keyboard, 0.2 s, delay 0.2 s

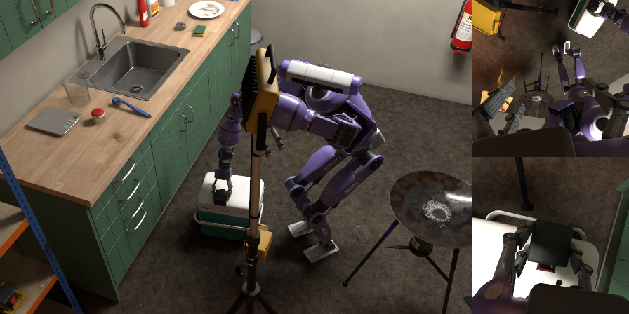R -83 2036 1734, -10 84 -53, -98 0 18, 75. L 119 1212 1308, 29 95 14, -41 0 91, 128. Camera 2418, 0 70 71, 100 0 0

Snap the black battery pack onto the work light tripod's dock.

R> r24 x10
